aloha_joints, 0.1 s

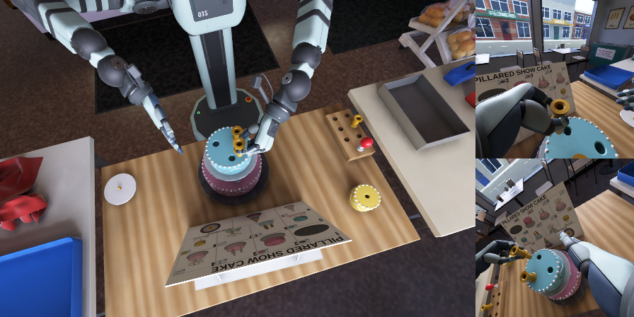R joints 138 57 43 110 24 -10 37, 554 -167 313, 17 92 -34, 74 -35 -57, 25, tips 46 87 63, 22 121 81, 3 129 86, -15 122 82. L joints 114 11 43 64 -7 -22 7, 656 -57 281, -17 -75 -64, -98 21 1, 9, tips 13 -23 104, 13 -51 106, 6 -37 54, -8 -36 48. Torso joints 687. Base. Camera 912 -107 799, -40 6 -91, 27 96 -5
[1.985, 0.189, 0.744, 1.120, -0.117, -0.377, 0.117, 0.11, 0.013, -0.023, 0.104, 0.013, -0.051, 0.106, 0.006, -0.037, 0.054, -0.008, -0.036, 0.048, 2.412, 0.991, 0.744, 1.926, 0.423, -0.177, 0.648, 0.31, 0.046, 0.087, 0.063, 0.022, 0.121, 0.081, 0.003, 0.129, 0.086, -0.015, 0.122, 0.082, 0.687, 0.000, 0.000, 0.000]

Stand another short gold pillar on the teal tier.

[1.928, 0.135, 0.759, 1.000, -0.151, -0.467, 0.101, 0.00, 0.014, -0.032, 0.102, 0.014, -0.043, 0.104, 0.006, -0.037, 0.054, -0.008, -0.036, 0.048, 2.413, 0.992, 0.744, 1.930, 0.424, -0.176, 0.649, 0.30, 0.046, 0.087, 0.063, 0.022, 0.120, 0.082, 0.003, 0.129, 0.086, -0.015, 0.121, 0.082, 0.687, 0.000, 0.000, 0.000]
